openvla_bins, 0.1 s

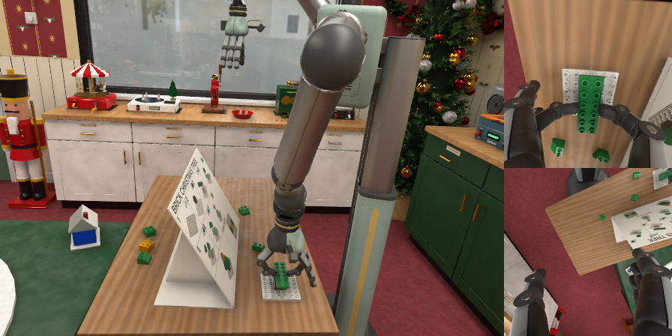R -55 -368 1201, -6 93 36, -24 34 -91, 126, tips 0 -75 145, 23 74 147, 0 74 147, -23 74 147. L 77 279 895, -5 93 37, -100 -3 -6, 25, tips 0 23 129, 23 -78 145, 0 -19 131, -23 -77 145. Base. Camera 621, 6 -93 -36

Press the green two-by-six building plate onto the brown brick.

128 128 128 128 128 128 255 128 128 128 128 128 128 128 128 128 128 128 128 128 131 129 128 128 128 20 128 128 128 128 128 128 128 128 128 128 128 128 128 128 128
